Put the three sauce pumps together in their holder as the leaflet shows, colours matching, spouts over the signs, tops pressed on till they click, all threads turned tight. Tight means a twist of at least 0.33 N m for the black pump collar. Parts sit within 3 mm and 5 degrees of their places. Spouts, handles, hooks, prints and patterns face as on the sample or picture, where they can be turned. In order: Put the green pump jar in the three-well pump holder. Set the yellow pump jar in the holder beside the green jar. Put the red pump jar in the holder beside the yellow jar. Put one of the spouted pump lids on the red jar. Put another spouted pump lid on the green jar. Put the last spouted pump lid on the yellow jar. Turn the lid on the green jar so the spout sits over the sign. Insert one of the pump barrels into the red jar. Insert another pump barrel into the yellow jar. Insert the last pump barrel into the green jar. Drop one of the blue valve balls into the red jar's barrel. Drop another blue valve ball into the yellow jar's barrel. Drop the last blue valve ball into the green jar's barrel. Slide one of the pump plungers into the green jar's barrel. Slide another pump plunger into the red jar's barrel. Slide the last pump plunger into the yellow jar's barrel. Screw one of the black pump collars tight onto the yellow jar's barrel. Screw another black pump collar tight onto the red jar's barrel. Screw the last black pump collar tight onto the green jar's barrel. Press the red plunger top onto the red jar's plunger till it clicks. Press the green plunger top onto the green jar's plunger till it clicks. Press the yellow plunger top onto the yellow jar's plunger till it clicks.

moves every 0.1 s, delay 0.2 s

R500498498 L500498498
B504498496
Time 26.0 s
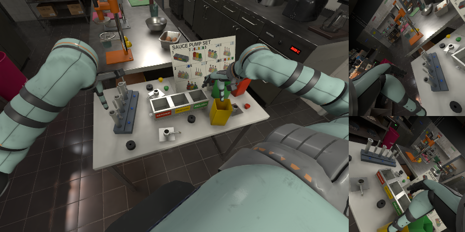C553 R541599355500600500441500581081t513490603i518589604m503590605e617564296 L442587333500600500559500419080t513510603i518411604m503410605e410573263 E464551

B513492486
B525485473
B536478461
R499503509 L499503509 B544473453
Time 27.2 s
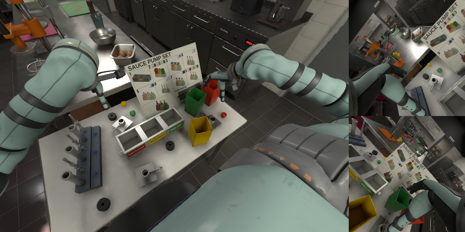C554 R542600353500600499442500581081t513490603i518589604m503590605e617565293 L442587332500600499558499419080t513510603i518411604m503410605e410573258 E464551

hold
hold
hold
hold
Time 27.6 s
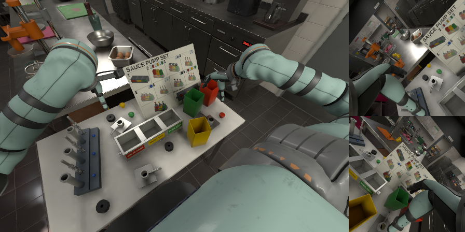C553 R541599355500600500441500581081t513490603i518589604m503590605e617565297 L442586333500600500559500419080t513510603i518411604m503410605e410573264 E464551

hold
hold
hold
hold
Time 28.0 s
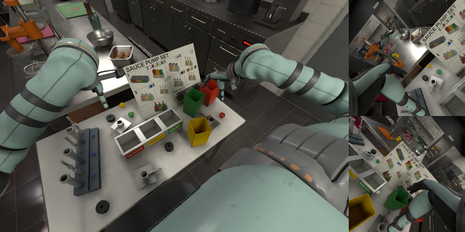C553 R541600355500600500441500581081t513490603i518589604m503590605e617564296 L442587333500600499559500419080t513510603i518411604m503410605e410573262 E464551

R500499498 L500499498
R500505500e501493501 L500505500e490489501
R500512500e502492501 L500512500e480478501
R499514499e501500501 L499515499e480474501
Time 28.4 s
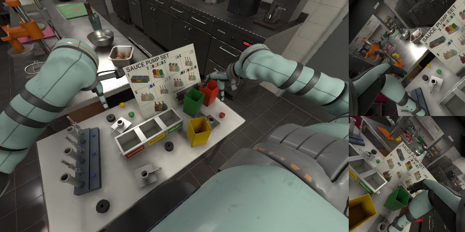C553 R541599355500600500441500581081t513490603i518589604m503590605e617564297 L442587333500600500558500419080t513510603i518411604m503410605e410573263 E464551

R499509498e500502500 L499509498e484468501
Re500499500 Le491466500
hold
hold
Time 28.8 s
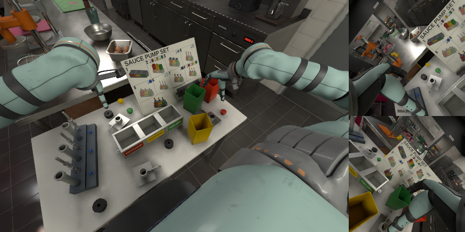C554 R543599353500600500442500581081t513490603i518589604m503590605e619556294 L443586331500600500559500419080t513510603i518411604m503410605e404555261 E464551

hold
hold
hold
Rt500497499i500504498m500502499
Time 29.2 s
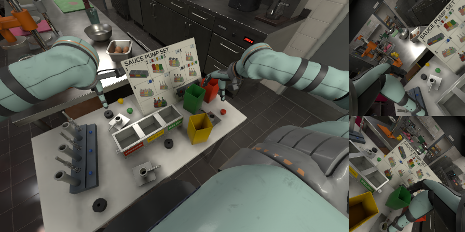C554 R543599353500600500442500581081t513490603i518589604m503590605e619556295 L443586332500600500559500419080t513510603i518411604m503410605e402551261 E464551

Rt500490495i500512494m500508496
Rt499484490i500518488m500514491
Rt498483488i500519487m500514490
Rt500488490m500513490
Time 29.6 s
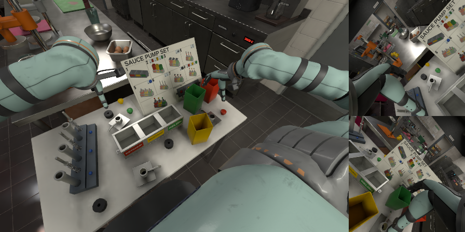C554 R543599353500600500442500581081t513484601i518594602m503594603e619556295 L443586332500600500559500419080t513510603i518411604m503410605e402551261 E464551

Ri500506494m500509493
hold
hold
R499500502t500503502i500495504m500496503
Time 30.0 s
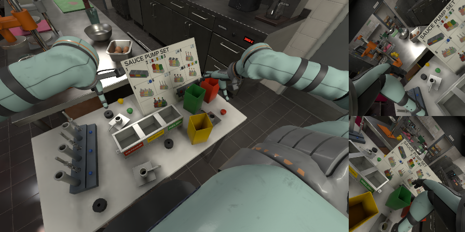C554 R543599353500600500442500581081t512469590i518610590m503609592e619556295 L443586332500600500559500419080t513510603i518411604m503410605e402551261 E464551

R497503507t500508507i500489508m500490508
R495506514500498500500t500511509i500488509m500488509
R493510521500496500500t500509507i500495504m500495504
R490515529500494500500i500498501m500498501
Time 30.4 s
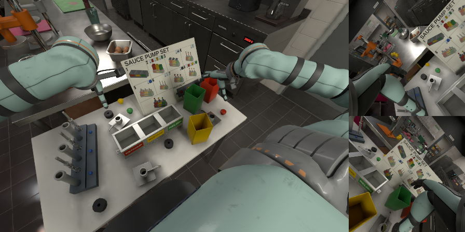C554 R542600356500600500441500581081t512473593i518603595m503604596e618556297 L443586332500600500559500419080t513510603i518411604m503410605e402551261 E464551

R489519535501492500500t500502501i500495502m500497501
R489521539501491500500t500495496i500498501m500498501e480501531 Le501500501
R490521539501491500500t500499499e479521527
R490521534501491501500t500507503i500498501m500498501
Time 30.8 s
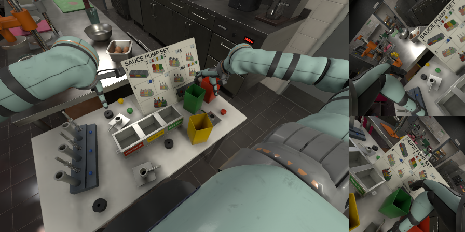C554 R538609370501600499433501574081t513481599i518597599m503599599e612552307 L443586332500600500559500419080t513510603i518411604m503410605e402551261 E464551

R490521528501492501500t501522508i500487504m500492502
R492519521501494500500t501500500i500501500m500500501
R494517515501496500500t500503501i500498501m500498501
R496513508t500490496i500507497m500504499
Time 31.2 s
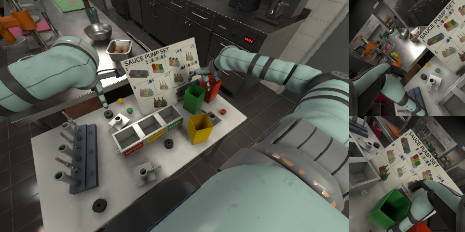C554 R534619385500600499424501565081t513490602i518590602m503594601e603563317 L443586331500600500559500419080t513510603i518411604m503410605e402551261 E464551

R497509503501499500500
R498505500
R499502499i500502500
R500500499
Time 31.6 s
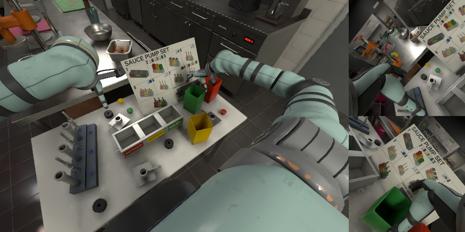C554 R532625389500600500422500563081t513482599i518596599m503597601e599571320 L443586331500600500559500419080t513510603i518411604m503410605e402551261 E464551

hold
hold
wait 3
R500497497
R500496497
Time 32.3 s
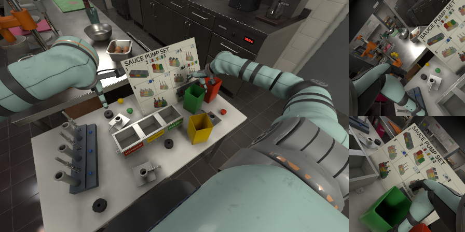C554 R532625389500600500422500563081t513481599i518598599m503598600e598572320 L443586331500600500559500419080t513510603i518411604m503410605e402551261 E464551

hold
hold
R499502499t500501501i500497502m500500501
R499506499t500505503i500493504m500496503
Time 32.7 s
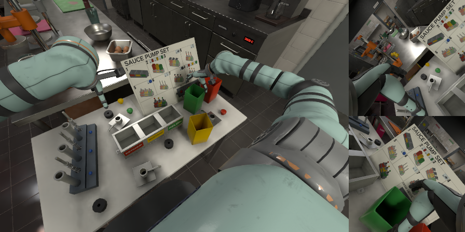C554 R532625389500600500422500563081t513481599i518598600m503598600e598571320 L443586331500600500559500419080t513510603i518411604m503410605e402551261 E464551

R500511499i500493504m500495503
R500514498i500492504m500494503
R500512498t500503502i500493503m500494503
R500508498t500505502m500495502
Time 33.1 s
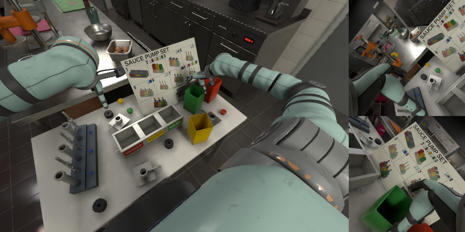C554 R532628389500600500422500563081t513484601i518593603m503595603e598574320 L443586332500600500559500419080t513510603i518411604m503410605e402551261 E464551

R500504499t500506502i500497501m500495501
R500502499t500502501i500499500m500495500
Ri500501500m500495500
R500501498m500495500
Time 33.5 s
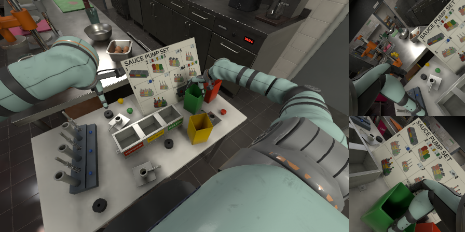C554 R532633389500600500422500563081t513488602i518587605m503589605e597576320 L443586332500600500559500419080t513510603i518411604m503410605e402551261 E464551

Rt500502500m500495500
Ri500499500m500495500
Rt500506502i500497501m500499500
Rt500515504i500492502m500497500
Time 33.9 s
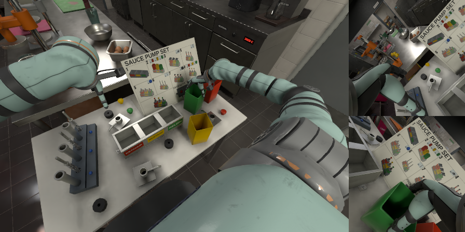C554 R532633389500600500422500563081t513486602i518588605m503583605e597577320 L443586332500600500559500419080t513510603i518411604m503410605e403551261 E464551

Rt500524505i500488503m500495500
R500498498t501527505i500486503m500493500
R500494499
R499488499500499500500
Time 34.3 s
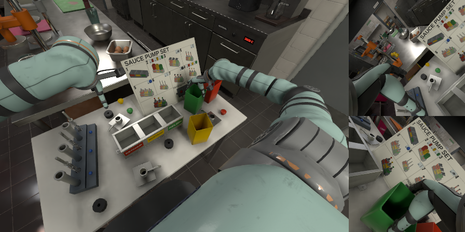C554 R532633389500600500422500563081t512488602i518586605m503582605e597577320 L443586332500600500559500419080t513510603i518411604m503410605e402551261 E464551

R497477497500495500500m500492500
R495467494501489500500
R490462488502480499500
R484461482502471498500
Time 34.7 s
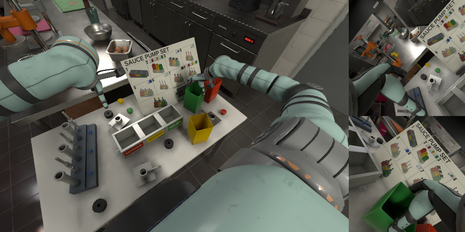C554 R532628388500600500420500560081t512489603i518585605m504582605e598574320 L443586331500600500559500419080t513510603i518411604m503410605e402551261 E464551

R476465475503464499500
R469470469503461500500
R465477465503460500500
R463483463503460500500
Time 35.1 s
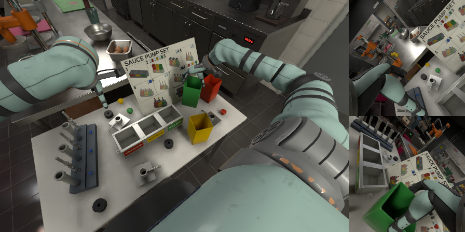C554 R525613382501600504403500523081t512489603i518585605m504582605e597568323 L443586331500600500559500419080t513510603i518411604m503410605e402551261 E464551

R465488464503462500500
R468493467503467501500
R474498472501476501500
R480503478500485501500
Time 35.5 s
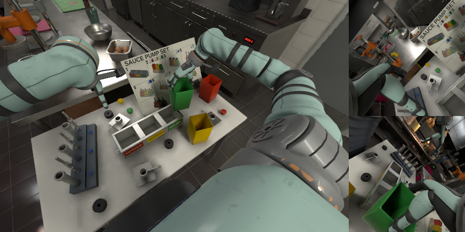C554 R510606367498599510406501465081t512489603i518585605m504582605e588570329 L443586331500600500559500419080t513510603i518411604m503410605e403551261 E464551

R487507486500492501500
R494509492
R498507496
R499503498t502523504i499487502
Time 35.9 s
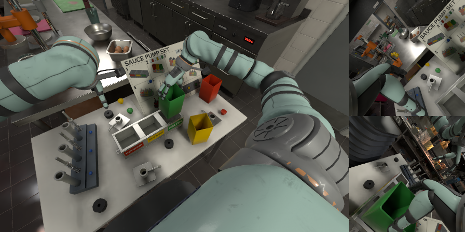C554 R501607358494599510419501442081t512489603i518585605m504582605e582574332 L444586331500600500559500419080t513510603i518411604m503410605e403551261 E464551

hold
hold
hold
R499501500
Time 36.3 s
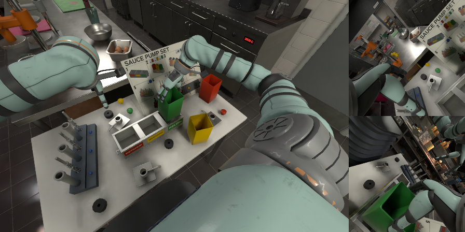C554 R500610357494599510419501441081t513489603i517584606m504582605e581575332 L443586331500600500559500419080t513510603i518411604m503410605e403551261 E464551

R499503501501500499500t499523504m500491501
R499503501
R499502501
R500502499
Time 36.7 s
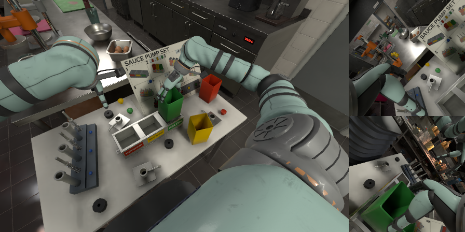C554 R500611358494599510419501441081t514489603i517584605m504583605e581576332 L443586331500600500559500419080t513510603i518411604m503410605e403551261 E464551

R500503498
R502503496
R503502494
R503501495
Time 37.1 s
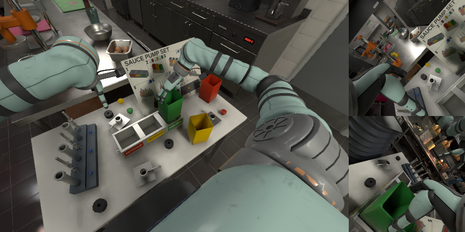C554 R500613358495599511419502442081t513490603i517584605m504583606e580577331 L443586331500600500559500419080t513510603i518411604m503410605e403551261 E464551

R501502497
R499503499t498522504m500490500
R499504499
R499502499
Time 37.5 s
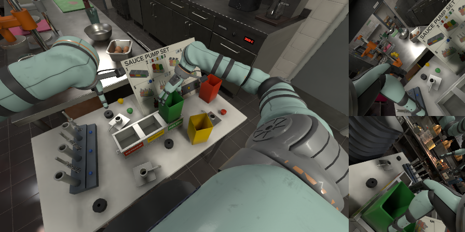C554 R501615357494599511419502442081t513490603i517584605m503583606e582578330 L443586331500600500559500419080t513510603i518411604m503410605e403551261 E464551

hold
hold
hold
R499501500499500499500
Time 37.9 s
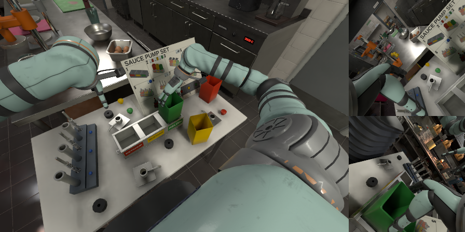C554 R500617357495599511419502442081t512489603i517584605m503583606e581579330 L443586331500600500559500419080t513510603i518411604m503410605e403551261 E464551

R497505502497501498500
R496511504495501497500
R496516505495501496500
R497520503497500497500t501522504
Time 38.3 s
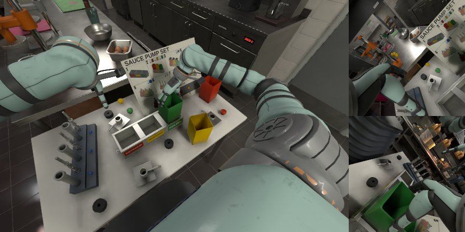C554 R500619358497600507418502442081t512489603i517584605m503583606e579579331 L443586331500600500559500419080t513510603i518411604m503410605e403551261 E464551

R499520500499500499500
R500517498
R500511498
R500506498
